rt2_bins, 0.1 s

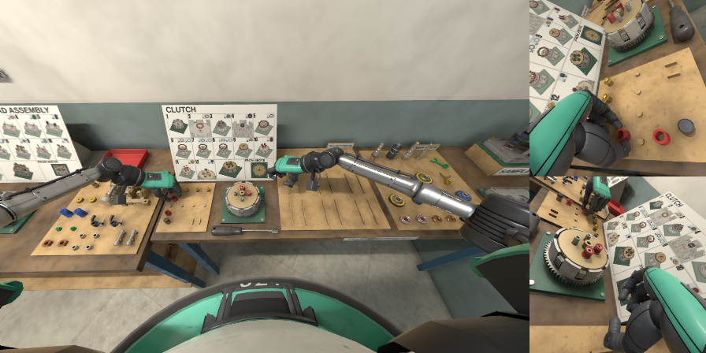R 468 -78 72, 8 16 -98, 46 87 18, 14, tips 17 26 106, 17 68 108, 6 43 74, -10 40 66, -21 39 60. L 454 325 21, -1 1 -100, -39 92 1, 9, tips 15 -29 125, 15 -64 126, 6 -43 74, -10 -40 66, -21 -39 59. Base. Head -3 51. Camera 79 -4 595, 62 -3 -78, -5 -100 0

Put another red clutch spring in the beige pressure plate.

0 128 128 128 128 128 128 217 128 128 128 128 128 128 128 128 128 128 128 128 128 128 128 128 128 128 128 128 128 246 128 126 128 129 131 128 128 128 128 128 128 128 128 128 128 128 128 128 128 128
